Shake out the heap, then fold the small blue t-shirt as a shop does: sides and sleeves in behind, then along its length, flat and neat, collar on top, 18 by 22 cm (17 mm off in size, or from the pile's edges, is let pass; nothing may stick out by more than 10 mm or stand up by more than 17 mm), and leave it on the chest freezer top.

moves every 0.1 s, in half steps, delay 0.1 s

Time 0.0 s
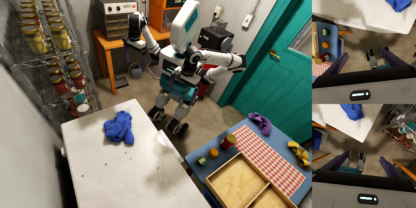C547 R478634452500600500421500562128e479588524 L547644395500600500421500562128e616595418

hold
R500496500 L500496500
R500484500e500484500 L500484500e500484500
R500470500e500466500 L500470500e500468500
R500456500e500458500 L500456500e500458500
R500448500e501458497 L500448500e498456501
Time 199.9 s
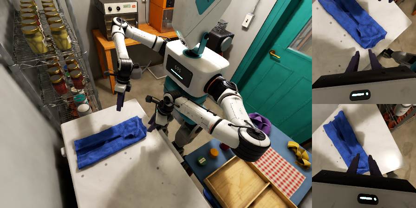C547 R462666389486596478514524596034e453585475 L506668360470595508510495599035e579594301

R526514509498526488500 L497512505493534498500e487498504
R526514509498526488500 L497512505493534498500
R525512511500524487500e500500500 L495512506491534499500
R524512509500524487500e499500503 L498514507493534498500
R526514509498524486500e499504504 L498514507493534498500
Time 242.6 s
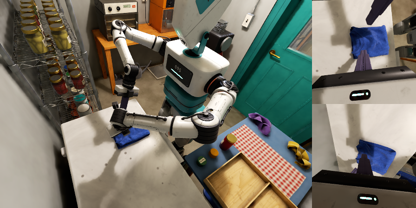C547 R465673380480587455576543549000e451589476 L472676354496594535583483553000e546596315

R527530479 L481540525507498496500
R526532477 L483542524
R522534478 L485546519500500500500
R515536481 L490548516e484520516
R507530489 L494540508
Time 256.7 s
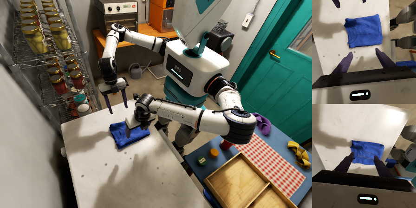C547 R461664385515596475585501553080e450593475 L489665348487598515584503554090e566582308

R500492515497498505500 Le492504502
R501498504 L499500496500500500500
hold
hold
R500502500497500505491 L489504506504500499489
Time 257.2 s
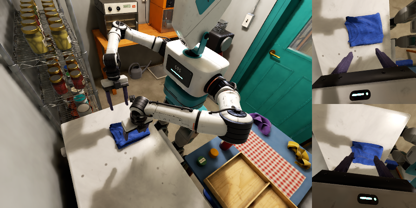C547 R461662388511595473584505554080e451591481 L488664346490598516584500554090e564583309

R499506498495502510472 L479506513507500496468
R500510494492502515500 L469512520511500494500
R500512494491500519460 L460514525513498494460
R501514491490500522461 L458518528515498493460
R501516491490502522469 L458520528515498493466e452524521
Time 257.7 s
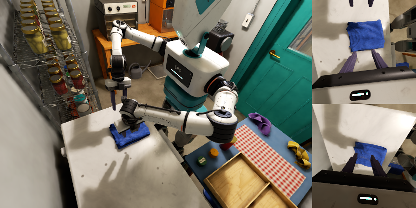C547 R461664386499594467583520553042e451590482 L481667350494597525584491554048e557587311

R503518491490500520500 L458522528513500496500
R503520491491500518489 L460524527511500496487
R503524491492500515500 L462526527511498496500
R503524491494500514496e499500484 L464528526510498497495
R505526490495500512500 L464530526508500498500
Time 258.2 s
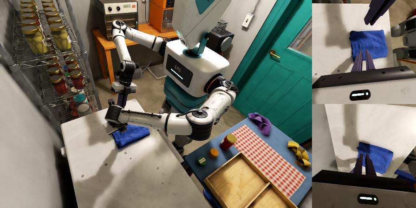C547 R462670384482589459578538550003e451590481 L470674358499593537582480553004e544596317

R505526488495500510495 L466532525508500498495
R505528490495500506500 L468534525
R503530491497502503500 L468534525502498499500
R505532488499500503500 L469534527e469518535
R504532486 L475538527
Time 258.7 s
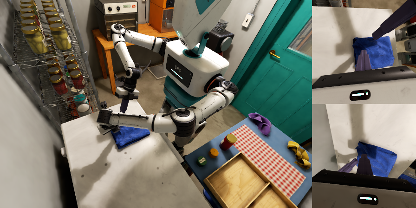C547 R463677381476586456575545548000e450594476 L461683365501591541582476552000e534605325

R505534488500500500500 L482542523
R506534492 L487546519
R503528495 L493538511
R501518497 L497528505
R502508499 L500514500
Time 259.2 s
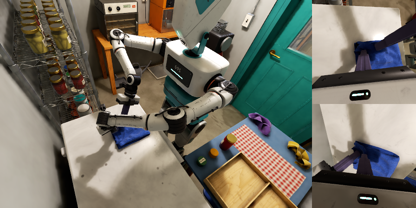C547 R464686378476586456575545548000e449599471 L457693370501591541582476552000e528612332

L500504500
hold
hold
R498504501
R500510500
R503516501e500502494
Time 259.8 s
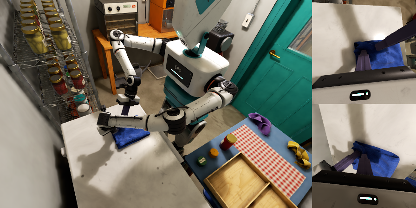C547 R465687378476586456575545548000e449600470 L457694370500591541582476552000e528613332

R503518501
R504516501
R507518502
R512516505
R514512506
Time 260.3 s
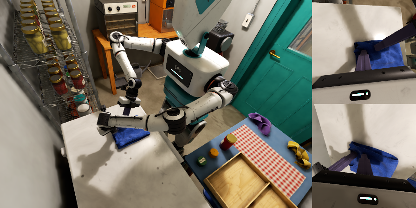C547 R466692379476586456575545548000e449602469 L457694370500591541582476552000e528613332

R516508505
R518506505
R519502507
R519500507
R517500507
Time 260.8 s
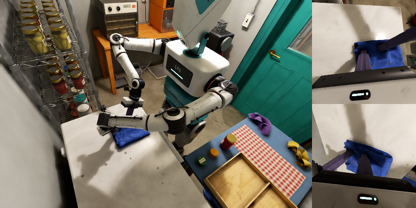C547 R471693381476586456575545548000e449605468 L457694370500591541582476552000e528613332

R517502507
R518502509
R518500509
R518500509
R518500509
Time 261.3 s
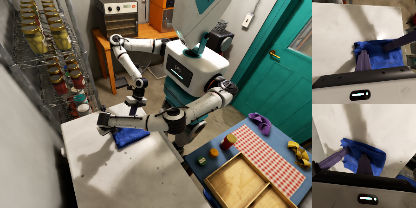C547 R475693383476586456575546548000e449606467 L457694370500591541582476552000e528613332

R518500511e501498496
R516500512e501494496
R514500510e501498496
R516500512e501506497
R516502512e501508497 L500502500
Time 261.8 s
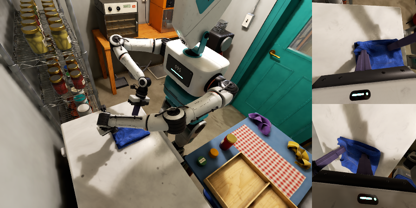C547 R480693386476586456575546548000e449606466 L457694370500591541582476552000e528612332

R514500512
R514498512
R516500512
R516500512
R514500512
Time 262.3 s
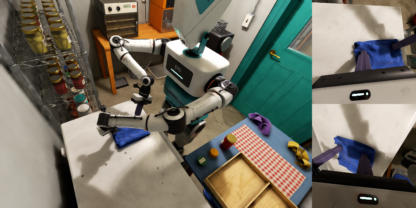C547 R484693389476586456575546548000e449607466 L457695370500591541582476552000e528613332

R516502512
R514500512
R514496512
R514494510
R511494507
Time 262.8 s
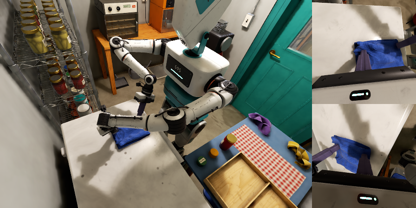C547 R488693392476586456575546548000e449608466 L457695370500591541582476552000e528613332

R508494504
R503496503
hold
R498500501
hold
R500498500
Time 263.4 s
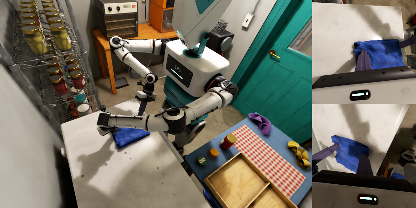C547 R489692393476586456575545548000e449608466 L457695370500591541582476552000e528613332

R501486502e503486497 L499494498
R501470504e501472504 L499488498
R498454507e501460516 L502476493
R492444509501500497511 L505466488500500500510
R482442508503500491500 L507458483500500500508
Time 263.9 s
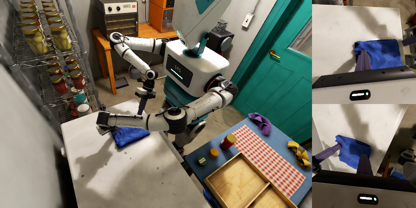C547 R489684395476586456575545548000e449603467 L457691369500591541582476553000e529611331

R471446509506498486525 L512454479500500500513
R465450509505498484500 L517452474e518464477
R464454507505498484526 L525452473500502500518
R464456505507498483500 L533454471498502501500
R463460501507498483518 L539458471496500501540
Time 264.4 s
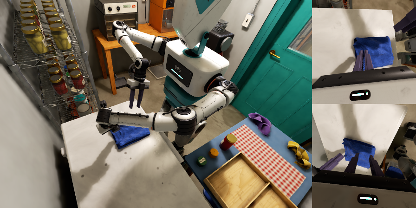C547 R481670397489591460580532551042e451592486 L462678362500592540582477552014e534603325

R464464499508500485500 L543460470492500502500
R466468498507500487519 L547464470490502503523
R467470496507500487500 L549468470489502504500e551460469
R469476495507500487519 L551472469487502504525e556458472
R472480492507500489500 L552474471487500506500e557462474
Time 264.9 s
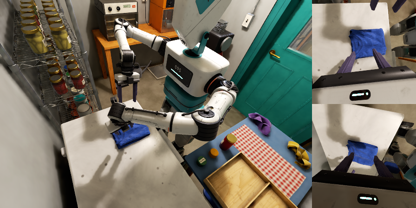C547 R471661396502594466583517553089e452590492 L475668354497595532583485554078e547593315

R472484492506500492520 L554478472487500506527e557468476
R472488490506500492500 L557482474485502505500e558468479
R474492489506500492510 L557484474485502505516e556470484
R481496491505500494500 L546488479487502504500e548480487
R487498493503500497500 L533492485490502503500e535490491
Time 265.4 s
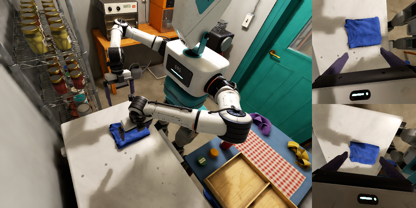C547 R464657393511595471584507554128e452590488 L489663347490598519584498554128e564583309

R492500496 L517498493e518492496
L506500498e504498499
hold
hold
R505498515 L509496501499500503500
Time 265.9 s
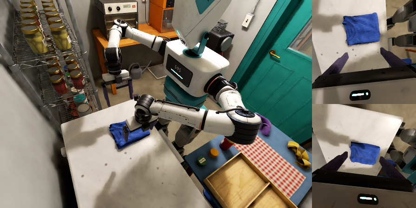C547 R463657393511595472584506554128e451590487 L493662345490598516584500554128e569582308

R512494532501502502500 L520490502
R520488548501502504500 L530482503495500506500
R524486562499500504500 L537478505494500506500
R526486569499500504500e521496567 L542478506494500506500
R528488569502500506500 L544478507495500506500
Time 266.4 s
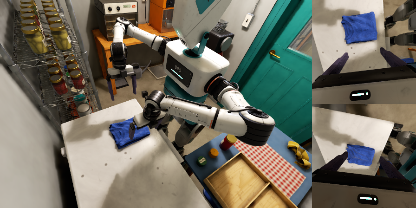C547 R467654405508596472584508553128e454590496 L500658346485598512584506554128e576580306

R528488569502500506500 L544478505496500508500
R527486567501500504500 L542478506496500508500
R528486569501500504500 L542478506494500506500e546492500
R526488567501500504500 L541478504493500504500e545490503
R521490554501500504500 L535482504495500504500
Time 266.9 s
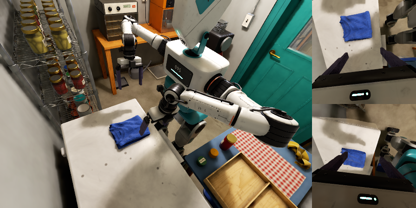C547 R475651423503596472584513553128e461592515 L512652348478597507583515553128e590578305

R516492537 L524488503499500503500
R508496518 L511494501
L504500501500500500500
L500500500
hold
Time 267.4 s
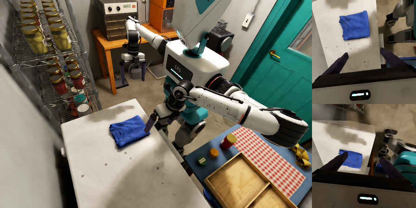C547 R477649430502596472584514553128e466595523 L516650349476597505583518553128e596578305

hold
hold
hold
hold
hold
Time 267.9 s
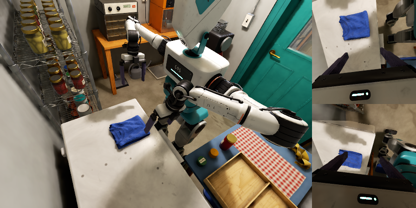C547 R477649430502596472584514553128e465595523 L516650348476597505583518553128e596578305

hold
hold
hold
hold
hold
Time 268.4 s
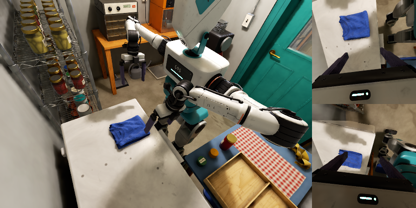C547 R477649430502596472584514553128e465595523 L516650348476597505583518553128e596578305

done
